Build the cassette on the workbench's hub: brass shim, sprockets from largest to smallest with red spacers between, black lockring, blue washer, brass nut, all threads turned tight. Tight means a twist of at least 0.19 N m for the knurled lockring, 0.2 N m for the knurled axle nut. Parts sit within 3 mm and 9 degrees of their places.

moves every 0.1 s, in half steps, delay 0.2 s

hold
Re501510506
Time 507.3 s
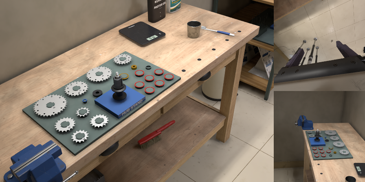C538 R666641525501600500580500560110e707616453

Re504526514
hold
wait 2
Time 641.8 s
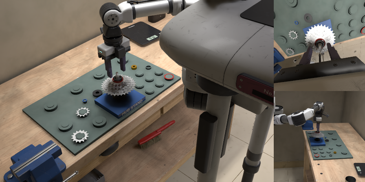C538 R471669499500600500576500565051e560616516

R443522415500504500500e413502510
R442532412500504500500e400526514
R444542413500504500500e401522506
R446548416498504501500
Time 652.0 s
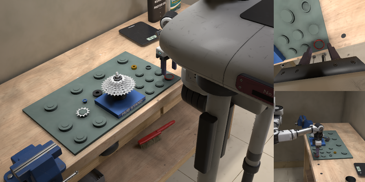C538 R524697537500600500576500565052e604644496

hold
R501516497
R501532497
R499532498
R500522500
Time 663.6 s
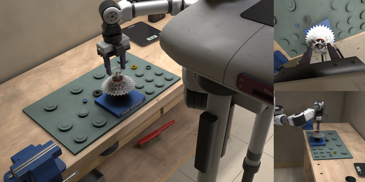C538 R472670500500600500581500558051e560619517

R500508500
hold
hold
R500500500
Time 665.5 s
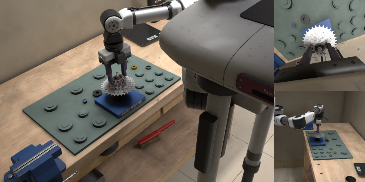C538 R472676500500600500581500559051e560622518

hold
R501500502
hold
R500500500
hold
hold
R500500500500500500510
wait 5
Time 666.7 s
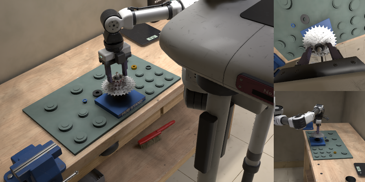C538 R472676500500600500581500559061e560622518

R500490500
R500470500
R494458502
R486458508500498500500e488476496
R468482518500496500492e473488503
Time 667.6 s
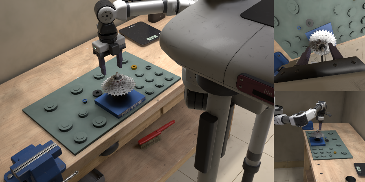C538 R466670504500600500580500561061e554619519

R440580533501494502500e448542511
R462586522501494502500e464546508
R480578510e481540506
R494560502
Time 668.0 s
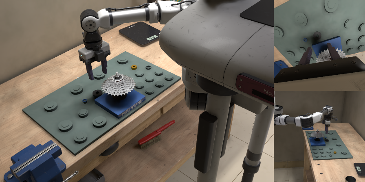C538 R451683513500600499577500564053e540626521

R500538500
R500522500
R500510500
R500504500
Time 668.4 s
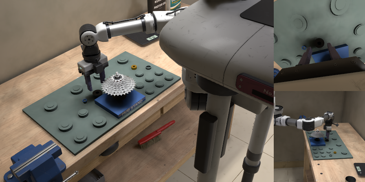C538 R448696514500600500576500565053e538633522

hold
hold
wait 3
R500518500
R498534501
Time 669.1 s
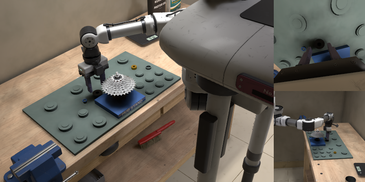C538 R448697514500600500576500565053e538634523

R498536501
R500524500
R500514500
R500508500
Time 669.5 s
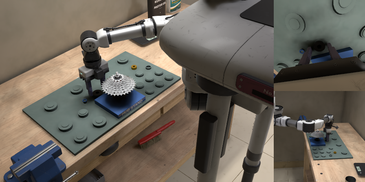C538 R448703514500600500576500565053e537637523

R500504500
hold
R500500500500500500468
hold
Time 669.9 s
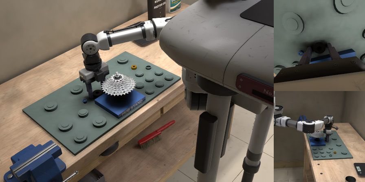C538 R448705514500600500576500565053e537638523

R500500500
hold
hold
hold
R500496500
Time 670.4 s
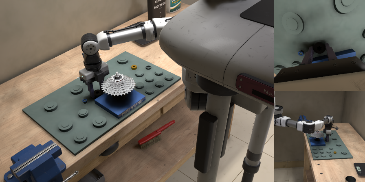C538 R448705514500600500576500565040e537638523

R500480500e497484499
R500458500e501468497
R502430499
R504410498500498500500
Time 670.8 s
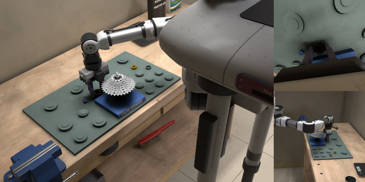C538 R448703514500600500576500565040e537637523

R507398497
R513398495499494498500e510450492
R528406484499488498500e524450490
R546416475500480500500e541458489
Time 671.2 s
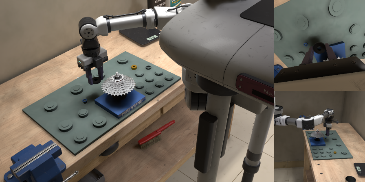C538 R449685514499600500575500566040e539629522

R567438463500472500500
R580460458500468500500
R576484458500470500500
R563498465499474498500e556508494
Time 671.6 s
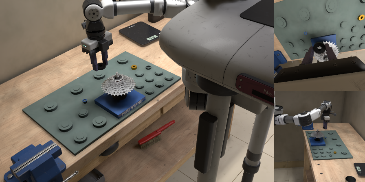C538 R458668508499600500565500576040e547620520

R540516477499482498500e535508496
R521530487
R507532495
R502522499500498500500
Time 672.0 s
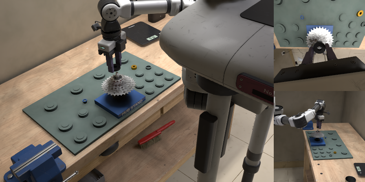C538 R471667501500600500550500586040e559621518

R500512500
R500506500500500500500
R500504500
hold
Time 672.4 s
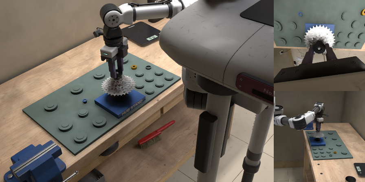C538 R472672500500600500549500587040e560624519

hold
hold
hold
R500500500498500494500
R498500501493500488500
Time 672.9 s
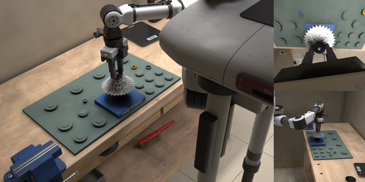C538 R472672500500600500549500587040e560624519

R497502499491500484500
R499504498491500484500
R502504499495500489500
R502502499498500494500
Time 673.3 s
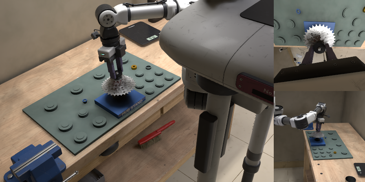C538 R472672500509600495549500587040e556624519

R502502499500500500500
R502502499502500506500
R502502499506500508500
R500504500507500512500
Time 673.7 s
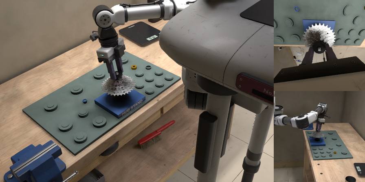C538 R472673500511599494549500587040e553624520

R500504500508500514500e526502496
R500504500505500513500
R500504500503500507500
R498508501
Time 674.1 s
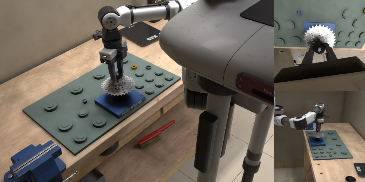C538 R472674500502600499549500587040e558624519

R500508500
R500500500
hold
hold
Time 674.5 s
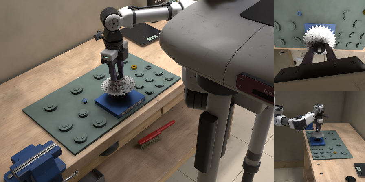C538 R472675500500600500549500587039e560625519

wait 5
R502502499
hold
hold
R500502500500546500500
R500502500500592500500e503472492
R500502500499612498500
R500502500499612498500e502460488
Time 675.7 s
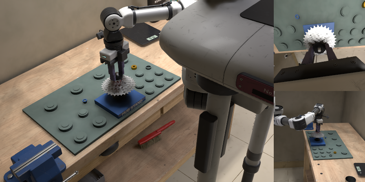C538 R472675500500600500567500574039e560625519

R500502500499614498500
R500502500499614498500
R501500502499614498500e501492497
R501500502499612498500
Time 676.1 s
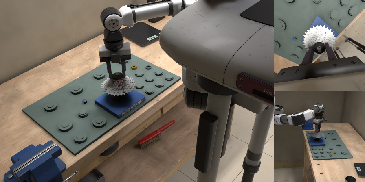C538 R472675500500600500600500500039e561617517

R501500502499612498500
R501500502499606498500
R499500503499568498500e497470488
R499500503499526498500
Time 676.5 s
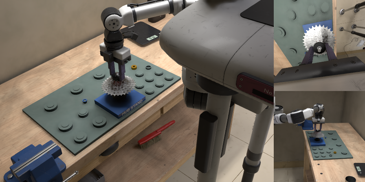C538 R472675500499600500568500427039e561613515

hold
hold
R500500500500500500500
hold
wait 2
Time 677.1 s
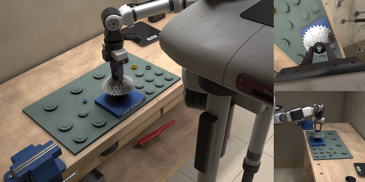C538 R472675500499600500552501414039e561609513

R500500500500500500511
hold
hold
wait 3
R500500500500496500500
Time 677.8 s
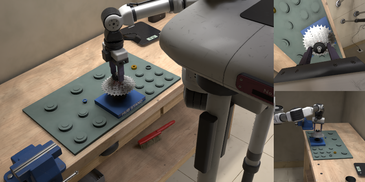C538 R472675500499600500552500414050e561609513

R501500502500462500500
R499500503500420500500
R498500501500396500500e495538515
R500500500502390499500
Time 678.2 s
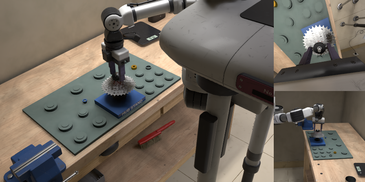C538 R472675500500600500567500426050e561611514

R500500500502388499500
R500500500500388500500e496538512
R500500500500388500500
R500498500501388502500e495534509
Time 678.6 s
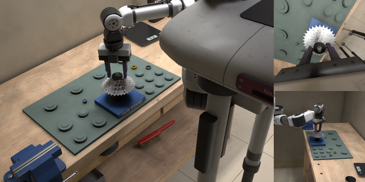C538 R472675500500600500600500497050e560619517

R500500500501390502500
R500500500500390500500e494528507
R500500500502388499500
R500500500503388501500
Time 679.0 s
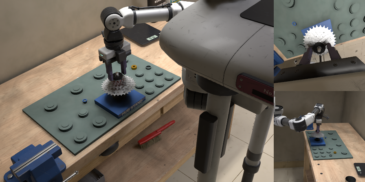C538 R472674500500600500571500571050e560627519

R500500500501390502500e500502500
R500500500500390500500e499488498
R500500500502388499500e501502502
R499500498501388502500e499494498
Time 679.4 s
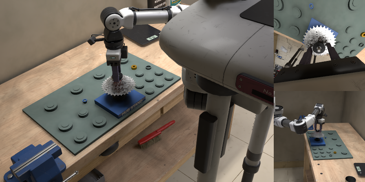C538 R472674501500600500497500600050e559632520

R500500500501388502500e501490497
R500498500500390500500
R500500500500390500500e500498500
R500500500503388501500e506488498
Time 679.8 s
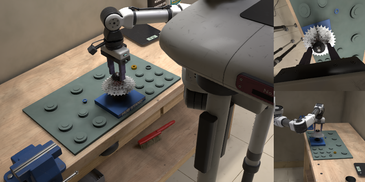C538 R472674500500600500424500565050e559630520

R503498501503388501500
R500498500500388500500e494510502
R498500501500390500500e502492499
R500500500501390502500e504494498
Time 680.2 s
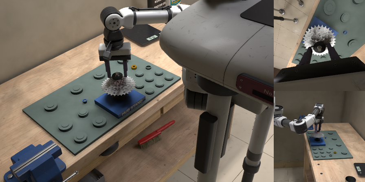C538 R472674500500600500401500489050e558631520

R502500499501388502500e502502499
R500500500501388502500e504494498
R500500500500388500500e500498500
R500498500500392500500
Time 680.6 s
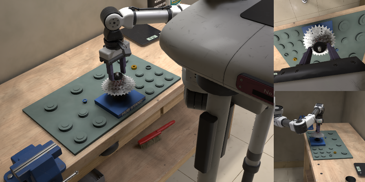C538 R472674500500600500440500420050e559631520

R500500500500426500500
R498500501501470502500
R500500500500494500500
hold
